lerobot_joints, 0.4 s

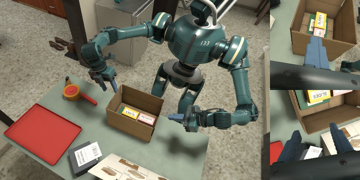R joints 90 40 -66 69 99 -105 25, 549 -241 294, -3 32 -95, -13 94 32, 54. L joints 51 34 -35 96 -85 76 -39, 508 68 246, 10 -84 -54, -99 -12 0, 0. Torso joints 476. Base. Camera 918 64 893, -56 -26 -79, -49 87 6
{"right_j1.pos": 89.9, "right_j2.pos": 40.4, "right_j3.pos": -65.6, "right_j4.pos": 69.2, "right_j5.pos": 98.8, "right_j6.pos": -104.9, "right_j7.pos": 25.3, "right_grip.pos": 49, "left_j1.pos": 51.2, "left_j2.pos": 33.8, "left_j3.pos": -34.7, "left_j4.pos": 96.5, "left_j5.pos": -84.6, "left_j6.pos": 75.5, "left_j7.pos": -39.4, "left_grip.pos": 0, "t1.pos": 475.9, "forward.pos": 0.0, "left.pos": 0.0, "turn_left.pos": 0.0}

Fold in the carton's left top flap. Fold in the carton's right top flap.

{"right_j1.pos": 89.9, "right_j2.pos": 40.5, "right_j3.pos": -65.6, "right_j4.pos": 69.4, "right_j5.pos": 98.8, "right_j6.pos": -104.9, "right_j7.pos": 25.3, "right_grip.pos": 49, "left_j1.pos": 51.2, "left_j2.pos": 33.9, "left_j3.pos": -34.7, "left_j4.pos": 96.6, "left_j5.pos": -84.6, "left_j6.pos": 75.5, "left_j7.pos": -39.3, "left_grip.pos": 0, "t1.pos": 475.9, "forward.pos": 6.3, "left.pos": 12.1, "turn_left.pos": -1.7}
